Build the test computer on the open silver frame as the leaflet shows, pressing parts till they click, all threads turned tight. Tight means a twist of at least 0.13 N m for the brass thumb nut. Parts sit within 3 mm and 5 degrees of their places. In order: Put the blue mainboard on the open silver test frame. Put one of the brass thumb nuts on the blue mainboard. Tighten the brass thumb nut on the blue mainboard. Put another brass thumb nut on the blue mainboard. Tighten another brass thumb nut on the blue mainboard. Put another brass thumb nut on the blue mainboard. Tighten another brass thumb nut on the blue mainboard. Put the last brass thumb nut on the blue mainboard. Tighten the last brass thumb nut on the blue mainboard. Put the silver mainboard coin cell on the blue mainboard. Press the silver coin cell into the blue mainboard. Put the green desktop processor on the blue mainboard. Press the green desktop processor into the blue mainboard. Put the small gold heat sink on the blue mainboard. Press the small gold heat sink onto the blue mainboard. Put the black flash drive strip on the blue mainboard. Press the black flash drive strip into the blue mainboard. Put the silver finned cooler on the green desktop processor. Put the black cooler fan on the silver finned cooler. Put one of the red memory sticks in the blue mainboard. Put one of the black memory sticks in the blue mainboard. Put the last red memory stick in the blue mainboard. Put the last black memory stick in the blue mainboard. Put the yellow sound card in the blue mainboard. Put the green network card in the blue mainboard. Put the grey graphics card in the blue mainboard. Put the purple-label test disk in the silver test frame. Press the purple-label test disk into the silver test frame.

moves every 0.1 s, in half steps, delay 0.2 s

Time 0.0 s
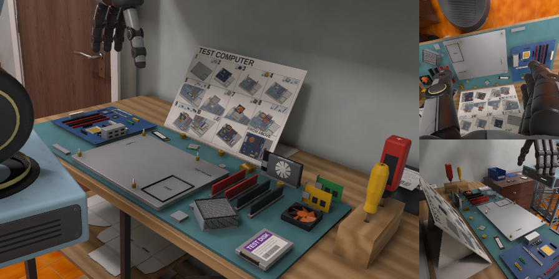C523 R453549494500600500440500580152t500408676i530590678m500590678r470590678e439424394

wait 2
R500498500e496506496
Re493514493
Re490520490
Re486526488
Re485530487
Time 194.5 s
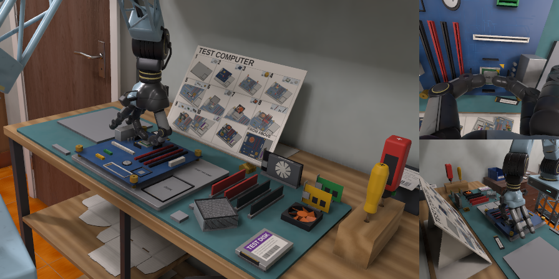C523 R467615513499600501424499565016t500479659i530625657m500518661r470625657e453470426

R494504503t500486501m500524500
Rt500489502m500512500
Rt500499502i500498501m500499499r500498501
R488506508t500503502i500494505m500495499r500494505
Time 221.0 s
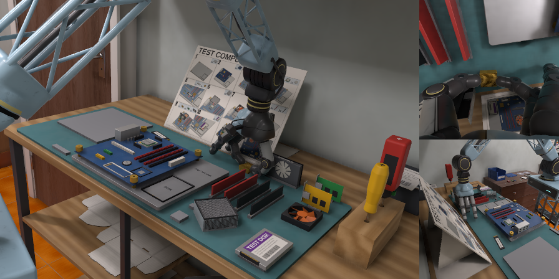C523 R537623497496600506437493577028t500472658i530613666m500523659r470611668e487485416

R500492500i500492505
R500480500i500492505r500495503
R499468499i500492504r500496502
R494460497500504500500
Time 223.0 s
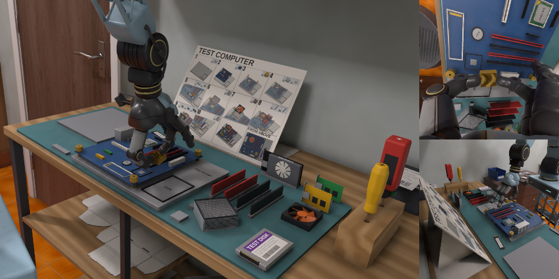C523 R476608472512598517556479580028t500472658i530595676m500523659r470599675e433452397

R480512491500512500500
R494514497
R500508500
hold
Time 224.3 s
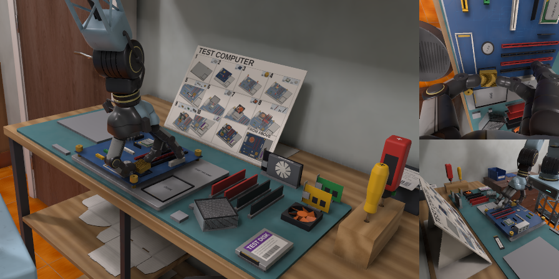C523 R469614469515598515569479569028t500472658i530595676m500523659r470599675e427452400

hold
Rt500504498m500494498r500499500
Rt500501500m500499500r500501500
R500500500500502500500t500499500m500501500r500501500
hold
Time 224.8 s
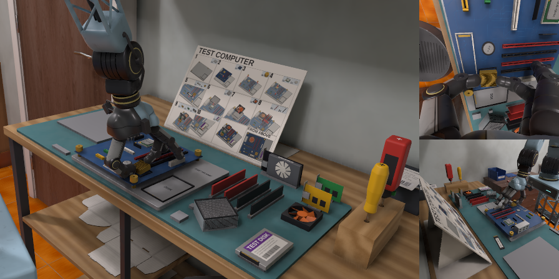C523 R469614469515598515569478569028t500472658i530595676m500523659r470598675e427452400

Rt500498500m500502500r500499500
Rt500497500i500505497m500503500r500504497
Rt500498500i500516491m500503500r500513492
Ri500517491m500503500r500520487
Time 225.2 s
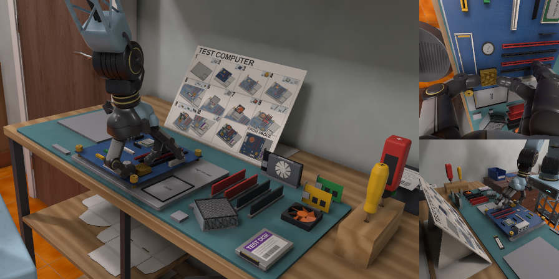C523 R469614469515598515570478568030t500471658i530595676m500524660r470599675e427452400

Ri500521487
Ri500515489r500513490
Ri500511491r500508493
hold
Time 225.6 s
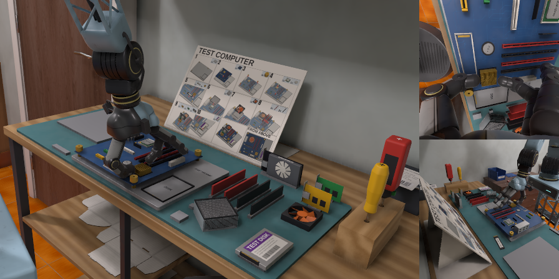C523 R469614469515598515570478568035t500470657i530613666m500528660r470616664e427452400

R500498500r500503497
Ri500502499
hold
hold
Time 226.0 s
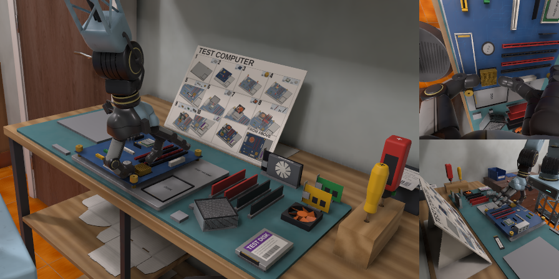C523 R469614469515598515570478568035t500469658i530623658m500528660r470623658e427452400

R503496500497500503500
R503490500493500507500
R504492502485500514500
R504498502480500519500
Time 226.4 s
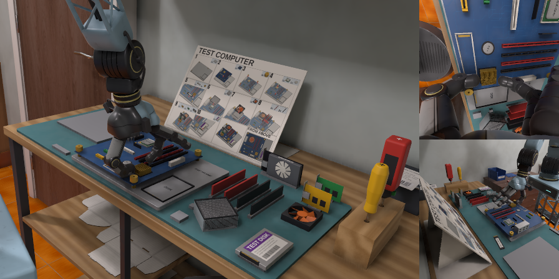C523 R469613469514598514570480569035t500469658i530625657m500528660r470624657e427452400

R506502503481500518500
R504500502488500514500
R500500500
R500500500499500501500
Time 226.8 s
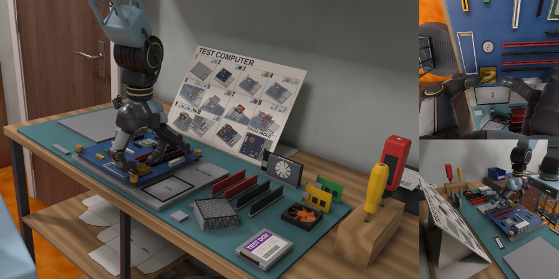C523 R469613470502600501571497570035t500469658i530625657m500528660r470624657e432454404

hold
Rt500502500m500499500
Rt500505500m500495500
hold
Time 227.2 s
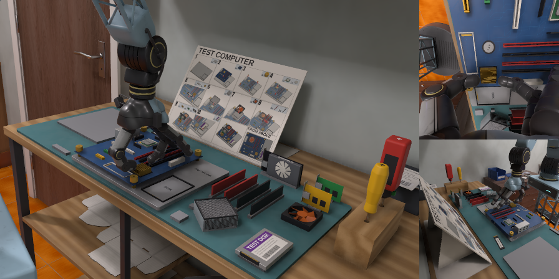C523 R469613469500600500571500570035t500469658i530625657m500528660r470624657e434454405

Rt500504500m500495500
Rt500503500m500495500
Rm500495500
Rt500503500m500495500
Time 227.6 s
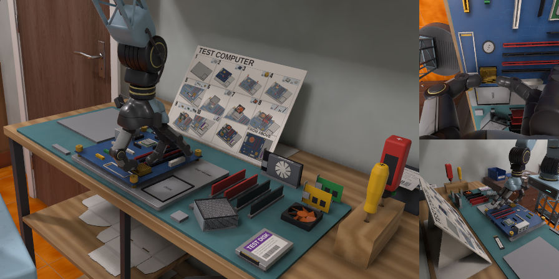C523 R469613469500600500571500570026t500474658i530625657m500523660r470624657e434454405

Rt500504500m500495500
Rt500504500m500495500
Rt500504500m500495500
Rt500504500
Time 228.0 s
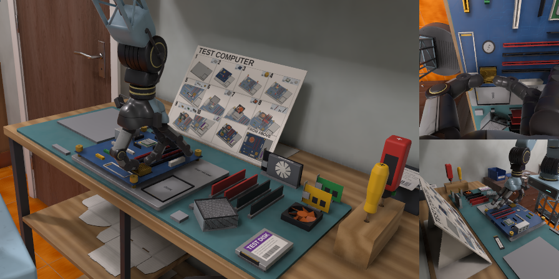C523 R469613469500600500571500570017t500477658i530625657m500517660r470624657e434454405

Rt500504500
Rt500504499
Rt500502499
Rt500502499i500498501m500496499r500499501
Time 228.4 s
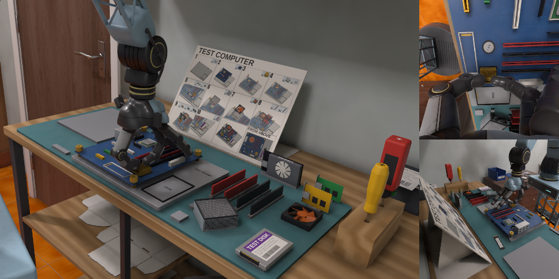C523 R469613469500600500571500570009t500481658i530625657m500513660r470624657e434454405

Rt500501500i500500499m500500501r500501500
Ri500501499m500499500
R500508500t500504499i500498502m500496498r500496503
R500514500t500502500i500501500m500501500r500499500
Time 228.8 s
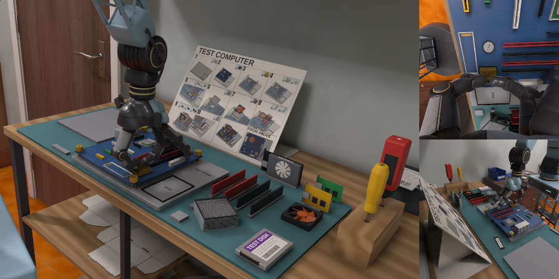C523 R469613469500600500571500570005t500483658i530623658m500511660r470625657e434454405

R500516500
R500518500m500504502r500503498
R501520501t500500502m500504503r500501500
R501522501t500499502m500501502
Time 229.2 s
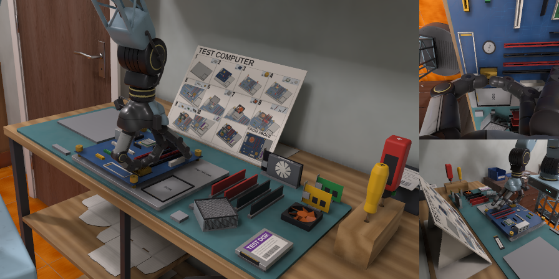C523 R469614469500600500571500570001t500485656i530625657m500510658r470623657e434455406

Rt500501501i500497503m500497500r500495504
Rt500504500i500493506m500493498r500493506
Rt500506499i500491508m500490496r500493506
R503520503500500500500i500492506m500491497r500492506
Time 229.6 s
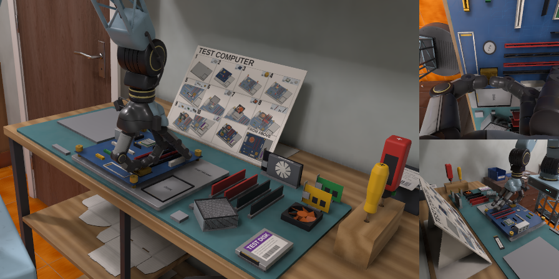C523 R469615469500600500571500570002t500485655i530624658m500510657r470622659e434455406

Rt500504501i500492506m500495499r500492506
Rt500503502i500492506m500497500r500492506
R503514503i500494504r500493504
R503502503t500501503i500498501m500501502r500499500
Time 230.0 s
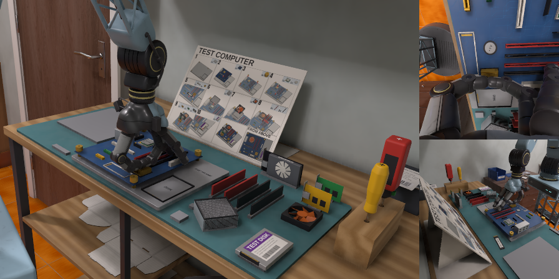C523 R469615469500600500571500570000t500487653i530616664m500505655r470613666e435455406

R503486503t500497504i500502499m500507504r500510493
R503462503t500494503i500505496m500511503r500515489
R503442503500496500500t500494502i500511491m500510502r500513490
R501444510500488500500r500505495
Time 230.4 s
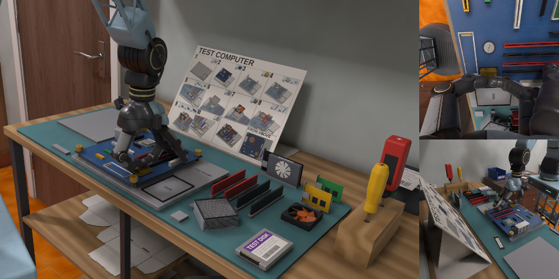C523 R469613469500600500571500570000t500486656i530615665m500509658r470616665e434455405

R499460523499478499500t500499501m500501501r500505496
R499480542497462497500t500497500m500503500
R497494555497448497500t500493500m500506500
R498504565499438499500t500490501m500509500
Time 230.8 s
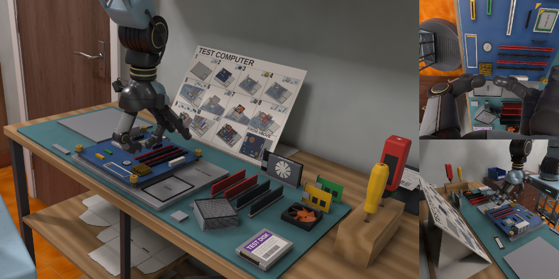C523 R469602473501600500562499579013t500481658i530624657m500517660r470624658e431452399

R498508568500432497500t500492500
R500508569502432496500t500495500
R500508569502432496500m500502500
R498510571502432496500e519522540
